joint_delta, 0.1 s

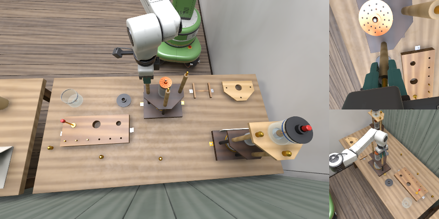R joints 49 86 -89 76 85 -89 -71, 941 -197 1018, 0 0 -100, 99 13 0, 17. Torso joints 474. Base. Camera 1239 -141 1541, -31 4 -95, -7 100 7

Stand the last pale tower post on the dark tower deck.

R499500500499500500499513
